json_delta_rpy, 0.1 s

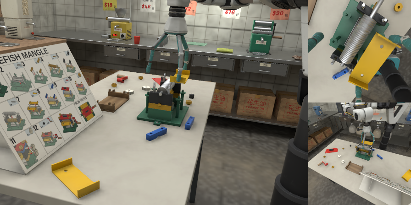R 308 -404 177, 1 0 -100, -88 48 -1, 154, tips 0 -91 200, 68 37 199, -72 38 199. Base. Camera 628 553 413, -25 -91 -34, -97 24 6

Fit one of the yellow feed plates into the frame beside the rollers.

{"arm": {"position": {"x": -1.4, "y": -2.3, "z": -11.6}, "rotation": {"roll": 0.0, "pitch": 0.1, "yaw": -0.4}, "grip": 0.80}}
